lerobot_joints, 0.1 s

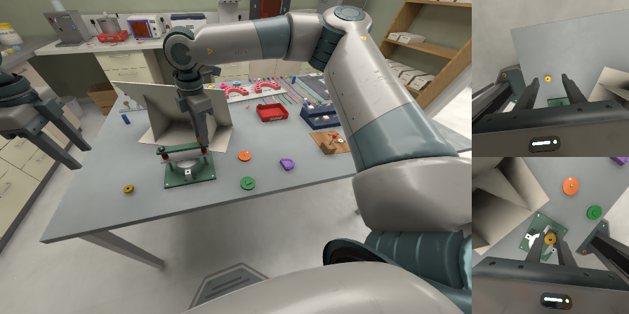R joints 108 22 -96 104 -74 87 -27, 553 -43 149, 1 -1 -100, -95 -30 0, 31. L joints 116 52 -103 110 108 -92 -39, 550 297 179, 0 0 -100, 100 -8 0, 60. Torso joints 639. Camera 131 -24 503, 64 -21 -74, -31 -95 0
{"right_j1.pos": 108.2, "right_j2.pos": 21.8, "right_j3.pos": -96.2, "right_j4.pos": 103.9, "right_j5.pos": -74.0, "right_j6.pos": 87.1, "right_j7.pos": -27.0, "right_grip.pos": 24, "left_j1.pos": 116.3, "left_j2.pos": 52.1, "left_j3.pos": -102.8, "left_j4.pos": 109.5, "left_j5.pos": 107.6, "left_j6.pos": -92.4, "left_j7.pos": -38.8, "left_grip.pos": 47, "t1.pos": 639.3}

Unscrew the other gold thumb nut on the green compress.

{"right_j1.pos": 105.5, "right_j2.pos": 21.8, "right_j3.pos": -92.8, "right_j4.pos": 103.8, "right_j5.pos": -75.6, "right_j6.pos": 89.6, "right_j7.pos": -65.6, "right_grip.pos": 17, "left_j1.pos": 116.2, "left_j2.pos": 52.2, "left_j3.pos": -102.8, "left_j4.pos": 109.6, "left_j5.pos": 107.5, "left_j6.pos": -92.4, "left_j7.pos": -38.8, "left_grip.pos": 47, "t1.pos": 640.1}
